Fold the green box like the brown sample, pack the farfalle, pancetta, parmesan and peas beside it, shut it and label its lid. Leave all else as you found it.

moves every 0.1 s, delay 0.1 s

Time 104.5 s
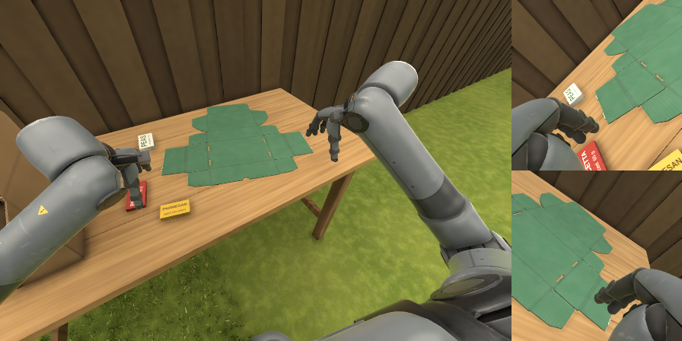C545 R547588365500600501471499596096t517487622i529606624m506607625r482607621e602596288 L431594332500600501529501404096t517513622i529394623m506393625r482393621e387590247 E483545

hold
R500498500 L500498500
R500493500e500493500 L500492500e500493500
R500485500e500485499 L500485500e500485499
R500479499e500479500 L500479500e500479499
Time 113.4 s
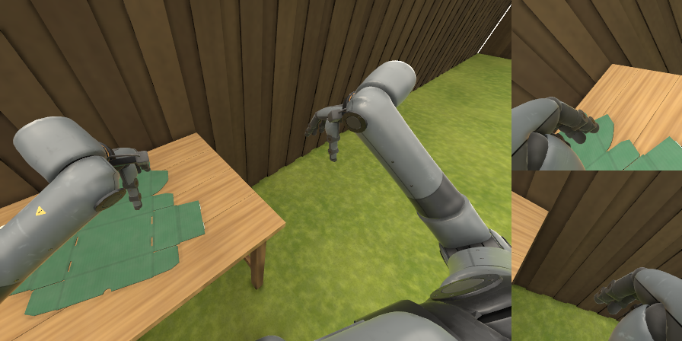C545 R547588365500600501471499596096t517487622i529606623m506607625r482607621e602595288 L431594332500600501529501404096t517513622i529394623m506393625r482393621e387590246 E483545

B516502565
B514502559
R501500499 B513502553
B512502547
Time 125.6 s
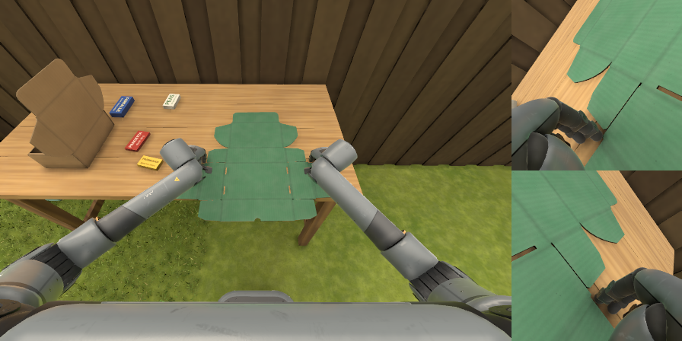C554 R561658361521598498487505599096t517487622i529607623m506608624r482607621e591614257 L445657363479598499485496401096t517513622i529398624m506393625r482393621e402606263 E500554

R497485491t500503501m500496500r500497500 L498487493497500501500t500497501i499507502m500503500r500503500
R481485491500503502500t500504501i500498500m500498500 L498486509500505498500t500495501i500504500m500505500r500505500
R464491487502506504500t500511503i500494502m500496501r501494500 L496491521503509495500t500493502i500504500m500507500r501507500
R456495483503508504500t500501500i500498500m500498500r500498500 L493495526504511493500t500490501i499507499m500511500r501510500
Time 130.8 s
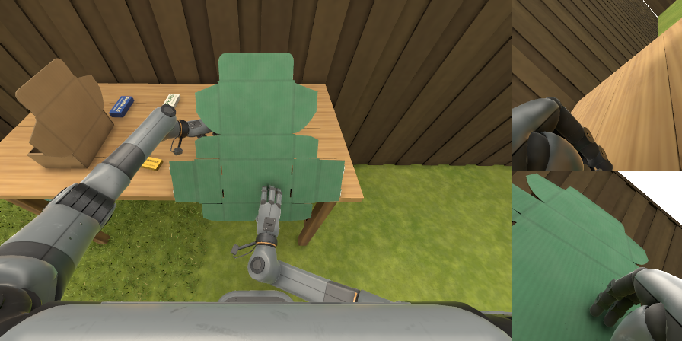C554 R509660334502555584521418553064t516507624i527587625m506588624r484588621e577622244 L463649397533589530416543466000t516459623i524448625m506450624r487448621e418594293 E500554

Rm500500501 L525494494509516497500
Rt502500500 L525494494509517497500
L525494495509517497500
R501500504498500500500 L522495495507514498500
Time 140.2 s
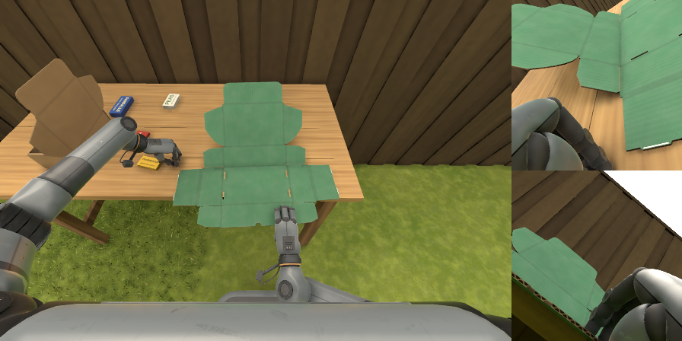C554 R521662321500553585498415553003t518541619i525560623m506561623r486561621e593616235 L421658374508600504412509454000t515459622i524448625m506449625r487449621e394588278 E500554

R500500500i499482493m500491497r500496500 Lt504474488i499516492m500508496
Rt502518492i498481492m500490496r500494498 Lt506470485i499517491m500509495
Rt502519491m500489496
Rt503520491i498481492r500495498
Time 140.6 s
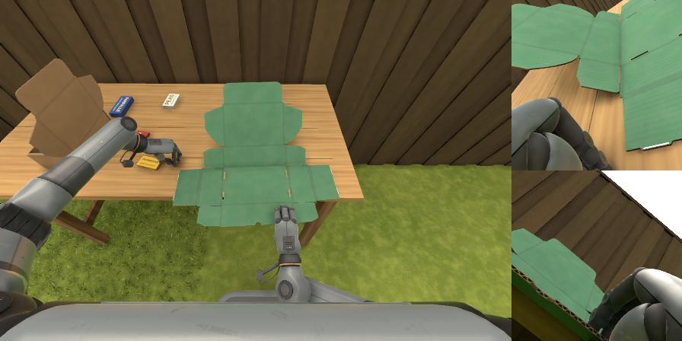C554 R521662321500552585498415552001t517541620i525558623m506560623r486558621e593616236 L421658374508600504412509454000t514455621i524451624m506449625r487449621e395588278 E500554

hold
Lt506475486i499516491
Lt504482491i499512494m500507496
R500501501496500500500 Lt503490495i499507497m500504498
R500496506489500499500 L500502502t502498498i500503499m500502499
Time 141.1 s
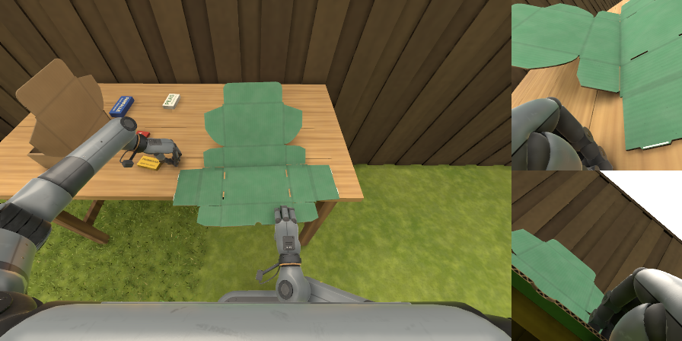C554 R521662321500552585498415552001t517541620i525558624m506559624r486557621e593616235 L421658374507600504412509454000t514454621i524450624m506448625r487449621e394588278 E500554

R500493511482499499500 L500501504500499500500t501504501i500499501m500500501
R500491514480499499500t503522490m500490496 L499501505t500504501
R500490514480499499500e506496497 L499502505500499500500
R499491515480498499500 L499502505t500501500
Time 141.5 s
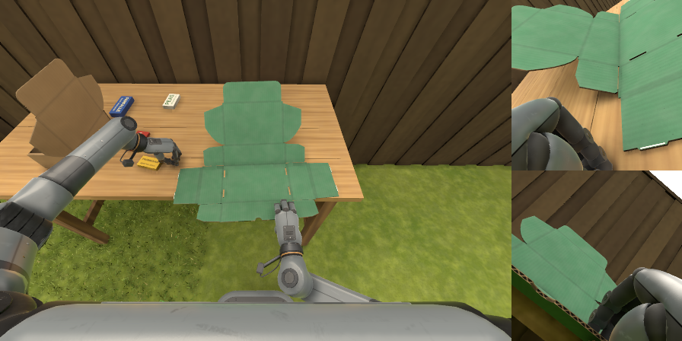C554 R521658325500573569496432573001t517541620i524557623m506559624r487557620e596614233 L421658375507600505412509453000t515459621i524448625m506449625r487449621e395588279 E500554

R500491516480498499500 L499502505499499500500
R500493516480498499500 L499502505499498500500
R499494516480498499500e497502516 L499502504
R499495516480499498500e497502523 L499502504500499500500
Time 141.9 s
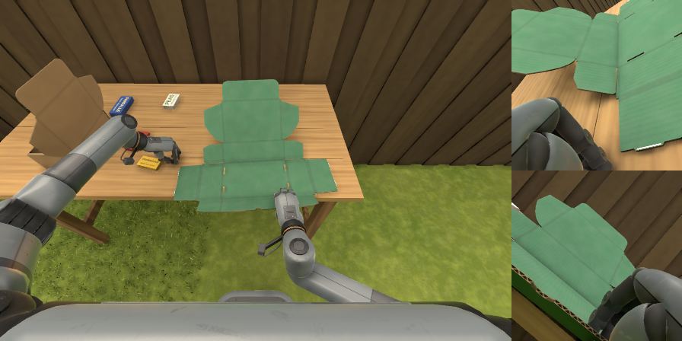C554 R521655332499589546492454588001t517541621i524557623m506558624r487556620e596614237 L420658377507600504413508451000t515459621i524448625m506449625r487449621e396588281 E500554

R499496515479499498500e496502528 L499502505i500501499
R499497515479498498500e496501531 L499502505500499500500
R498497515480498498500e494499533 L499502505i500501499
R498497515480499498500e491498535 L499502505500499500500i500501500
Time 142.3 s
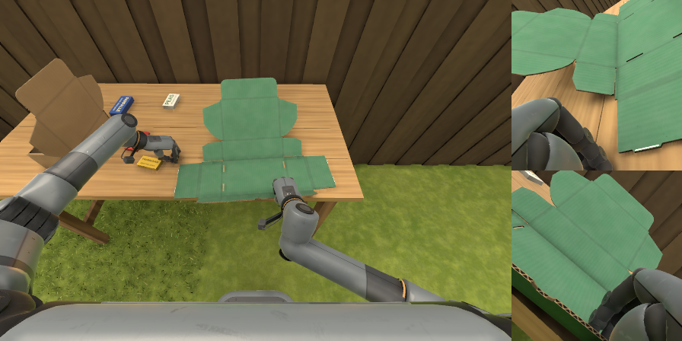C554 R520653336501597523490477597000t517541621i524557623m506558624r487556620e594614249 L420657378507600504414508450000t515459621i524448625m506449625r487449621e397588282 E500554

R499500515480499498500 L499502505
R499505514481499498500 L499502504500499499500t500499500
R499508511485500498500 L499502504i500502499
R500509506491500499500i499484493r500500501 L499502503499499500500
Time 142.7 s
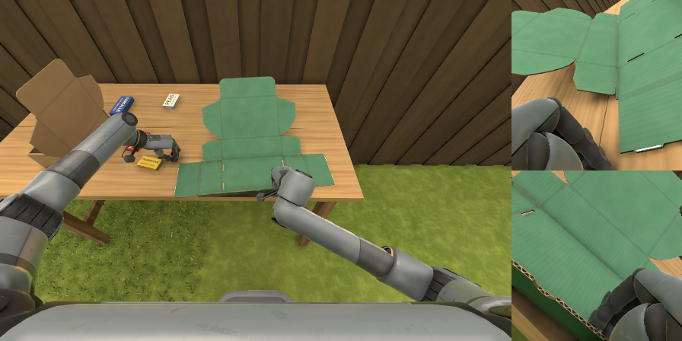C554 R520653342504600497488503599000t517540621i524555623m506556622r487554620e589613262 L419658380508600505415509449000t515459621i524448625m506449625r487449621e398588283 E500554

hold
Rt503524489i499486495m500494498r500498499 L501502502
L501502502500500500500
Lm500500499
Lt500501500i500500501m500499500
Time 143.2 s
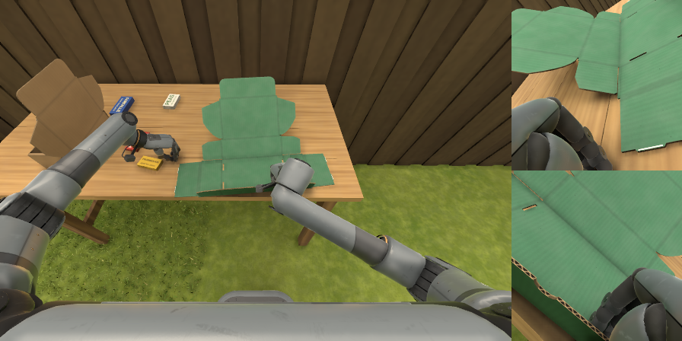C554 R520653343504600494488507599000t517539621i524554623m506555622r487553619e589613263 L419658380507600505415509448000t515459621i524449625m506449625r487449621e398588284 E500554

Lt517490497i501484504m500491504r500497501
Lt537479489i505448500m500461509r498482505
Lt545465476i508425484m500423497r495449501
Lt531457464i507432473m500413483r493427487
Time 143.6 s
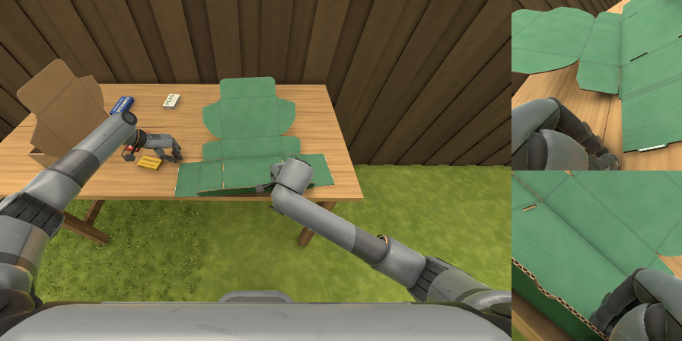C554 R520653343504600494488507599000t517539621i524554623m506555622r487553619e589613263 L419657380507600505415509448026t559434606i530387620m506395632r484414626e398587284 E500554

R500509501 Lt508459462m500435474r493430472
Lt494472475m500469476
Lt491486489i501495495
Lt493495498i500499498m500493493r499494494
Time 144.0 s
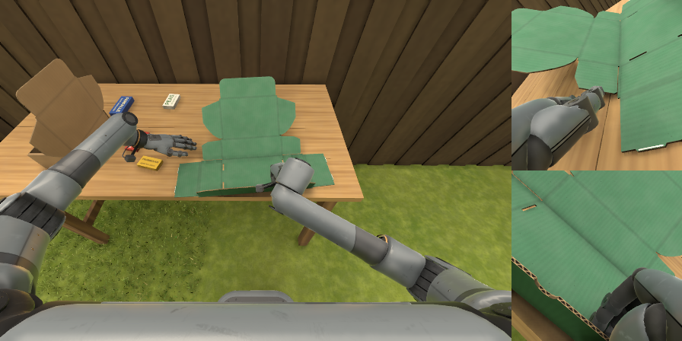C554 R520653343504600493488507599000t517539621i524554623m506555622r487553619e589613263 L419658380507600504415509448028t559399575i533361601m506349603r478358599e398588284 E500554

L504504500t497498499i500499499
Rt503525488r500500501 L516515494500502500500t499498499i500498497
L526520486500503500500t499498499i500496495m500499499
L526511478500504500500t500499500i500500499m500499498
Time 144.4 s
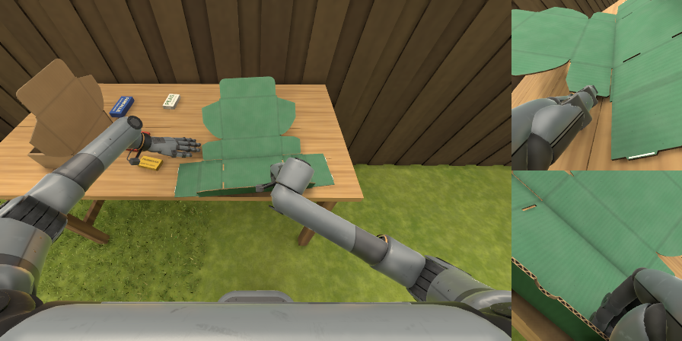C554 R520653343504600493488507599000t517539621i524554623m506554622r487553620e589613263 L426663376507600505414509450026t557397574i533362602m506346601r478356597e399591281 E500554

Ri499487493m500496497r500497499 L525498473500506500500i501495494
L527490475500508500500
L526486481499508500500m500499498
R500508499498500500500 L528488487499509500500i500500499e494494498
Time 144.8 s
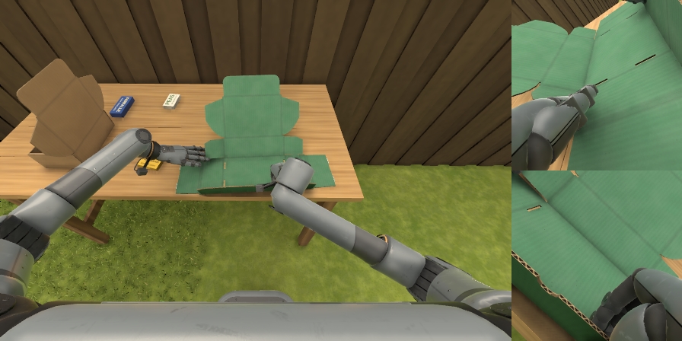C554 R520653343504600493488507599000t517539621i524554622m506555622r487552620e589613263 L437659365508600503409509459026t558397574i533358598m506350605r478356597e393591273 E500554

L530493492500509500500i500500499
L534499498500508500500i500498497
L536506503499506500500m500496495
L533510507499505500500m500496494
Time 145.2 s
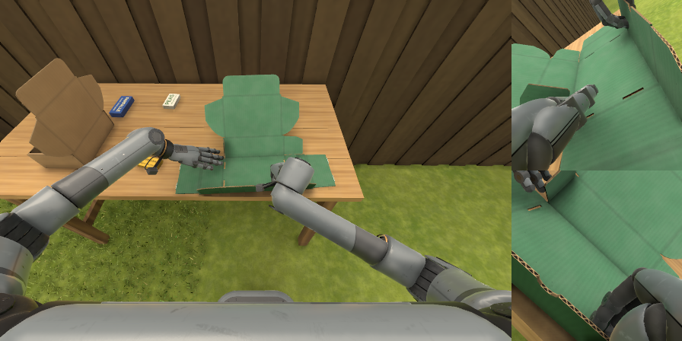C554 R520653343504600493488507599000t517539621i524555622m506555622r487552620e589613263 L450658364508600503406508468025t558397574i533360600m506350606r478356597e396591277 E500554

L528512510500505500500m500496493
L522512512500504500500i500501500m500496493
L511511509500503500500
L486503495500502500500i500497496m500497496r500500499
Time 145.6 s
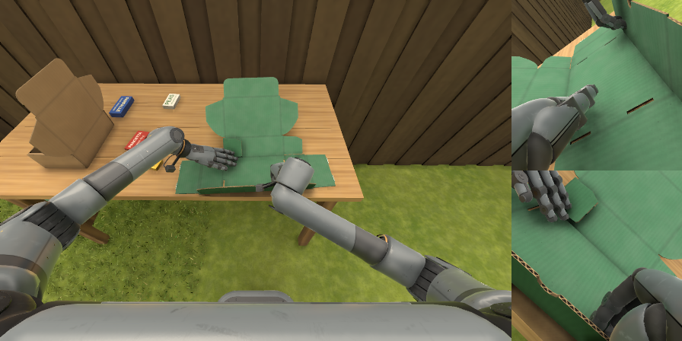C554 R520653343504600493488507599000t517539621i524554622m506555622r487552620e589613263 L459663368508600502404509474025t558397574i533362603m506348603r478355597e403594283 E500554

Rt504525489i499487495m500496499 L464496481500502500500m500498498
R500508499 L453493474500502500500
L454493474500502500500m500498497r500500501
L455496475499502500500m500498497r500500501e476486475
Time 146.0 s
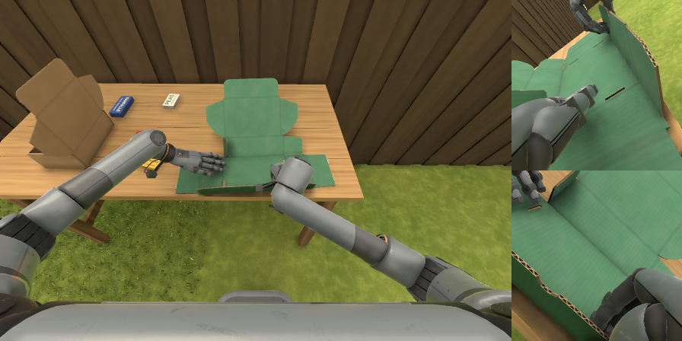C554 R520653343504600493488507599000t517539621i524555623m506555622r487552620e589613263 L442660358508600503403509477027t558397574i533360600m506347602r478355596e392591272 E500554

L456501475499503500500m500499498e480487478
L457504476499503500500m500501500e484489479
L462506473499503500500i500501500
L471506468i500497496m500501501
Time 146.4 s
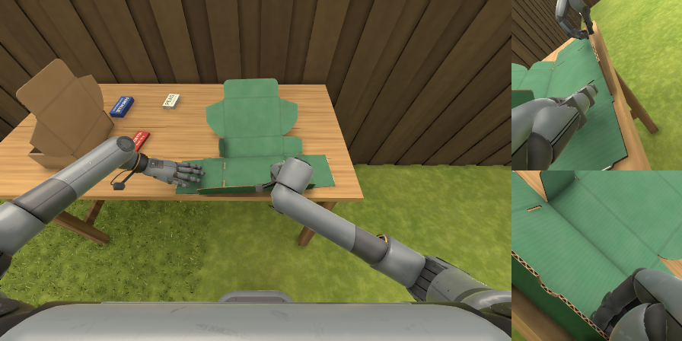C554 R520653343504600493488507599000t517539622i524555623m506555622r487552620e589613263 L424661347509600502402509481026t558397574i533361601m506347601r478356597e385586262 E500554

L482506462499502500500
L493506457
L504506456
L514505462e489484474
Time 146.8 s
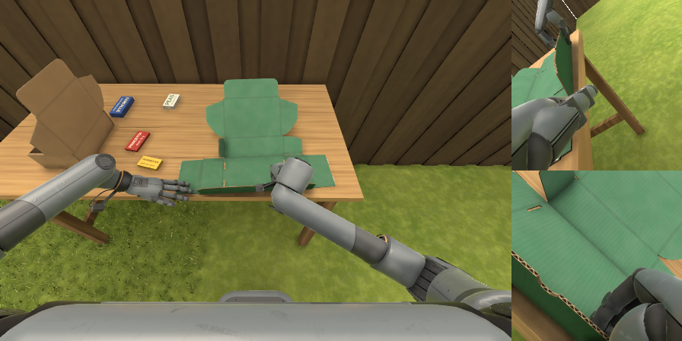C554 R520653343504600493488507599000t517539622i524555623m506555622r487552620e589613263 L420664328508600502402509483027t558397574i533360600m506347601r478356597e379581248 E500554

L524503475i500501500
L534501494i500497496
L535500508
L521500509
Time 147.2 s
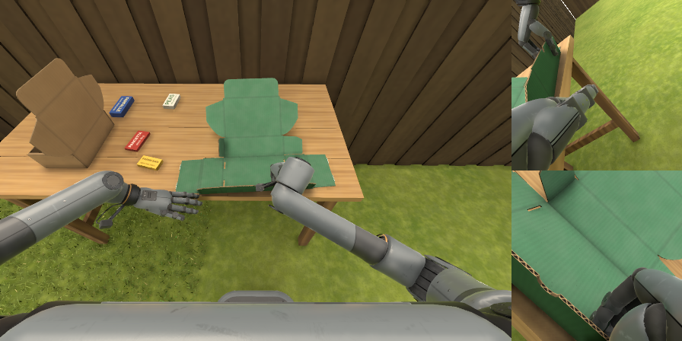C554 R520652343504600493488507599000t517539622i524555623m506555622r487552620e589613263 L433663323508600501402508483026t558397574i533361601m506347601r478356597e378580246 E500554

Rt504525488m500497499r500497499 L506500504
hold
Li500501500
Li500497496
hold
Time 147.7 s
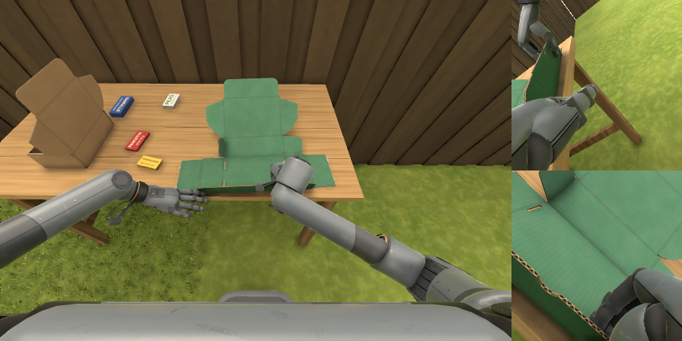C554 R520652343504600493488507599000t517539621i524555623m506555622r487552620e589613263 L434663324508600501402509483026t558397574i533362602m506347601r478356597e378581247 E500554

L499502502
hold
Li500501500
Li500497496
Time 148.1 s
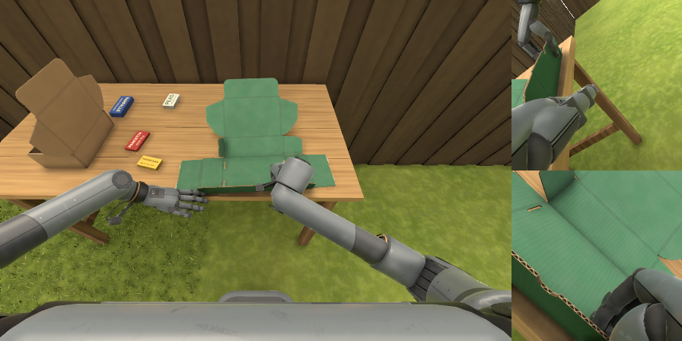C554 R520652343504600493488507599000t517539621i524555623m506555622r487552620e589613263 L434664324509600501402509483026t558397574i533362602m506347601r478356597e378581247 E500554

hold
L500501502
L501499514500501500500
L503496532500503500500i500501500
L504496545500506500500r500499499
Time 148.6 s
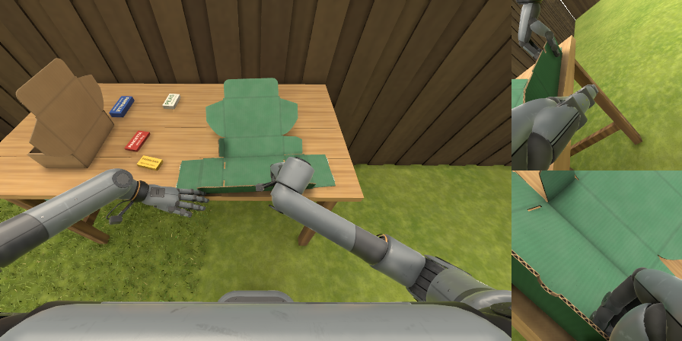C554 R520652343504600493488507599000t517539621i524555623m506555622r487552620e589613263 L434663330509600501402509485026t558397574i533361601m506347601r478356598e380584252 E500554

L506496551500509500500i500497496
Rr500496498 L512497548500511500500r500500499
L519498543500512500500r500501500
L529501532500514500500r500500499
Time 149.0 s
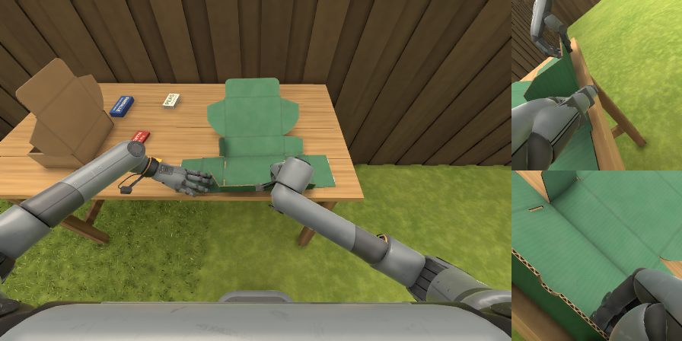C554 R520652343504600493488507599000t517539621i524555623m506555622r487551620e589613263 L439661350509600500400509501026t558397574i533361601m506348602r478357598e392590272 E500554

L538502522500515501500m500500501r500499499
L539503513500514501500e527502530
L535503507500512500500m500499499e523500523
L529504501500511500500
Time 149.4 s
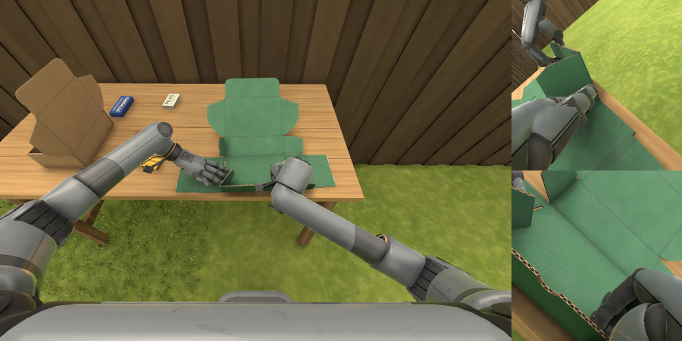C554 R520652343504600493488507599000t517539621i524555623m506555622r487551619e589613263 L453662356509600498402509520026t558397574i533361601m506348603r478356596e404592285 E500554

L524505496500510500500i501496495
L504502499500502500500i501496494
L479499504500491500500i501496494
L463497504500485501500i501496494
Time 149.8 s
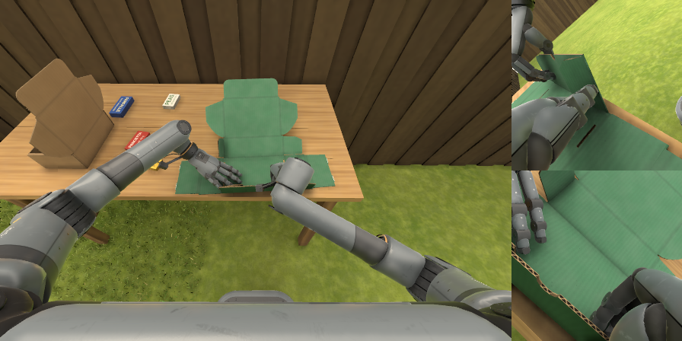C554 R519653343504600493488507599000t517539621i524555623m506555622r487552619e588613263 L456663356509600498403509524027t558397574i533359599m506347601r478356597e405593286 E500554

L459498499500483500500i500497494
L460499494500483500500i500500498
L461500491500483500500i500500499
L463501487500483500500
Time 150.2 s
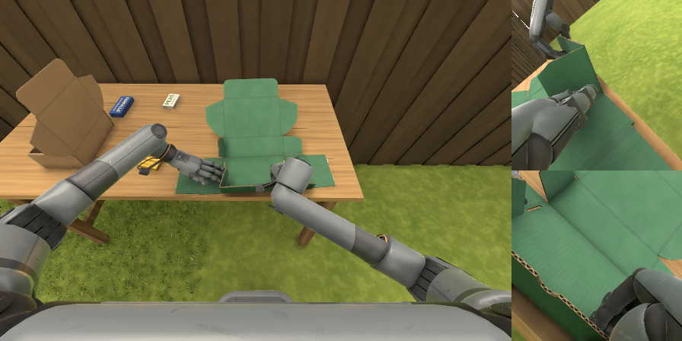C554 R520653343504600493488507599000t517539621i524555623m506555622r487552619e589613263 L440662354509600500400509499028t558397574i533358596m506347601r478356597e394591275 E500554

L466501482500483500500i500500501e473489465
L469501478500483500500i500500501
L471501476500483500500
L474502474500483500500
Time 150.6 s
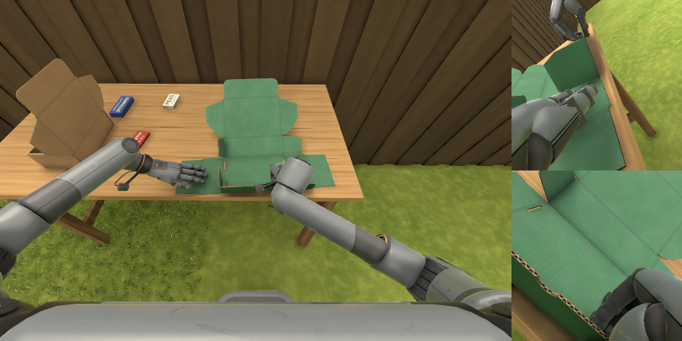C554 R520653343504600493488507599000t517539621i524555623m506555622r487552619e589613263 L426662345509600502404509473028t558397574i533357597m506347601r478356597e383586259 E500554

L478502473500483500500
L480503468500484500500
Rt505525488m500498500 L481505463500485499500
L484506458501485498500
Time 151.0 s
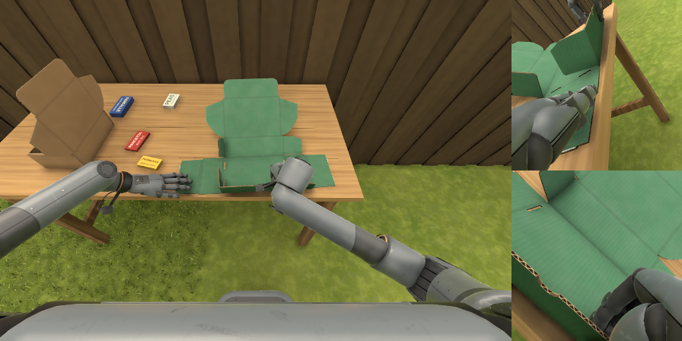C554 R520653343504600493488507599000t517539621i524555623m506555622r487552619e589613263 L417663331508600505414510450028t558397574i533357597m506347601r478356597e376577242 E500554

L487506455501485498500e491467463
L490507452501485499500
L492507452501486499500
L495506466501490499500
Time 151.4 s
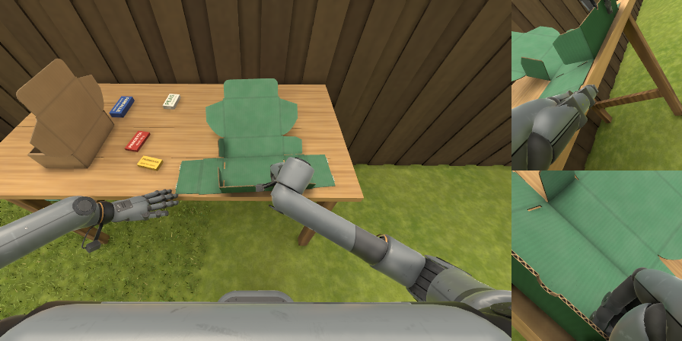C554 R520653343504600493488507599000t517539622i524555623m506555623r487552619e589613263 L413665313509599509426513434028t558397574i533357597m506347601r478356597e374563227 E500554

L497503486
hold
hold
hold
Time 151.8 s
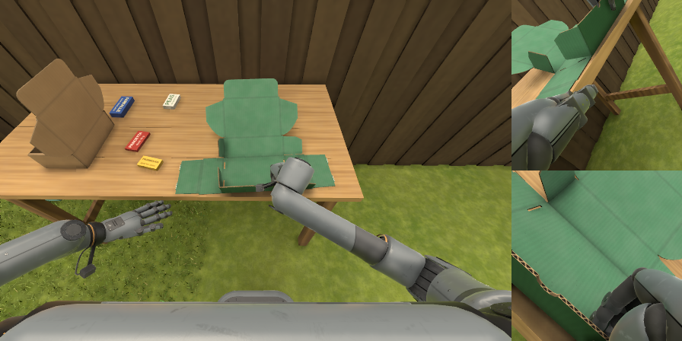C554 R520653343504600493488507599000t517539622i524555623m506555623r487552619e589613263 L412666307509599510430514430028t558397574i533357597m506347601r478356597e374561224 E500554

hold
hold
L500501500
hold
hold
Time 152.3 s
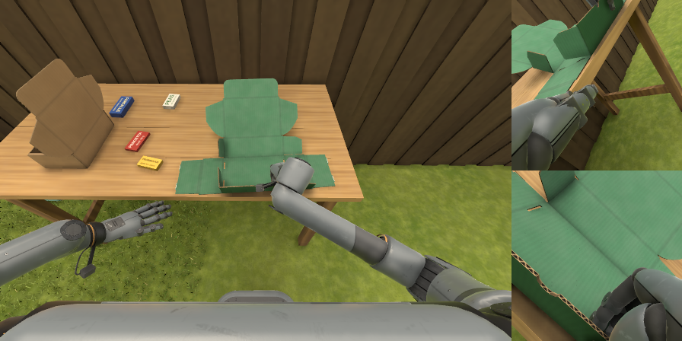C554 R520653343504600493488507599000t517539621i524555623m506555623r487552620e589613263 L412666307509599510430514430028t558397574i533357597m506347601r478356597e374561224 E500554

R501498503492501499500 L500501505
R500487507486501499500 L500501509500502500500
R500478511484500499500 L499501511
R499476509485500499500 L500501513500502499500
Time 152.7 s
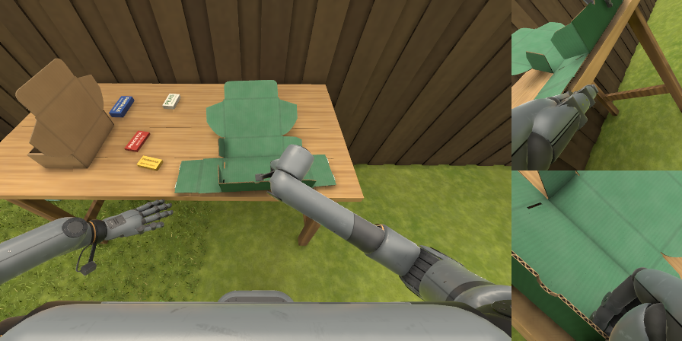C554 R520647344505597478488523597000t518539621i524555623m506555623r487552620e586611270 L412666309510599510429514431028t558397574i533357597m506347601r478356597e374563224 E500554

R500484505490500499500 L507501521500502500500
L514502531500502500500
L517501537500503500500
R501503500501500500500 L517500536500503500500e503519526
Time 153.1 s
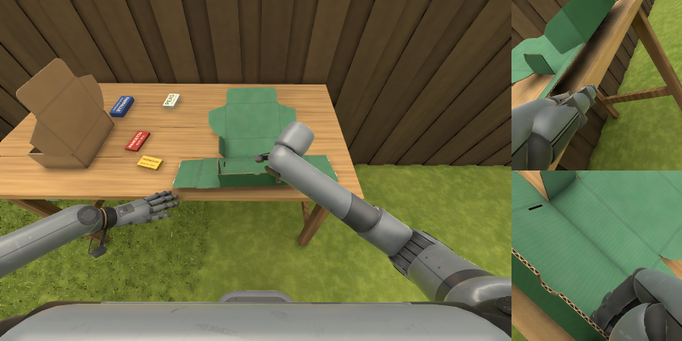C554 R520643345506595470489530595000t518540622i524555623m506555623r487552620e583610275 L417667323510599509426514434028t558397574i533357597m506347601r478356597e375571233 E500554

R501512496506500500500 L512491526500503500500e501506519
R500521492511501500500 L507481515500504500500
R500525489514501501500t503525488i499487495m500497499 L504475509501504500500
R501525489515500501500 L505475509501505500500
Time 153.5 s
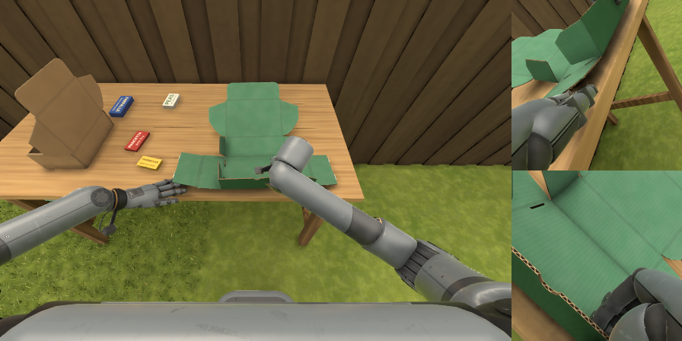C554 R520650343505599484489516598000t518540621i524555623m506555623r487551619e587613267 L420660329511599508423514438028t558397574i533357597m506347602r478356597e375571238 E500554

R501517491513500501500 L508478516500510500500
R501510493512500501500 L511482524500514499500
R502510494511500500500 L514484528499516499500
R502510494510500500500 L516484528499517500500
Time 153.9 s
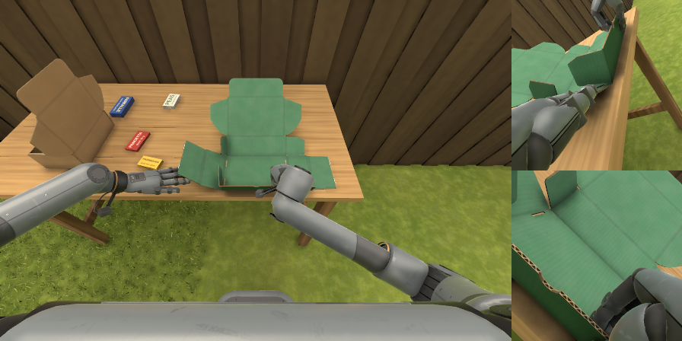C554 R520653341504600508489493599000t518540621i524556624m506555623r487550619e591614257 L425651339512599506411514457028t558397574i533357597m506348603r478356597e377575247 E500554

R502510494510500501500e508500484 L519485530500517500500
R502510494510500501500 L523487531500516500500m500498498
R502510493510500501500t502524488i499485493m500496498r500499499 L527487533500516500500
R502510494509499501500 L529488533499516500500i500500499m500498497
